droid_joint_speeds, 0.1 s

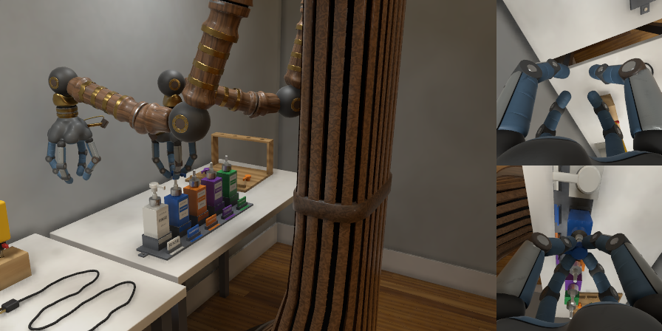R joints -34 7 -20 101 2 -107 93, 394 155 221, 0 0 -100, 78 -63 0, 22, tips 0 -20 179, 20 0 179, 0 22 178, -21 0 178. L joints 31 13 -22 95 5 -107 17, 614 364 235, 0 -1 -100, -91 -43 0, 50, tips 0 35 178, 34 0 179, 0 -35 179, -35 0 179. Torso joints 643. Base. Camera -549 1271 698, 49 -82 -30, -86 -52 0

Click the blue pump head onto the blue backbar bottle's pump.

[0.01, -0.01, 0.00, 0.00, 0.00, 0.00, -0.01, 0.97, 0.000, 0.021, -0.017, -0.020, -0.001, -0.015, 0.004, -0.020, -0.010, 0.023, -0.002, -0.011, 0.00, 0.00, 0.00, 0.00, 0.00, 0.00, 0.00, 0.74, 0.000, 0.000, 0.000, 0.000, 0.000, 0.000, 0.000, 0.000, 0.000, 0.000, 0.000, 0.000, -0.001, 0.000, 0.000, 0.00]
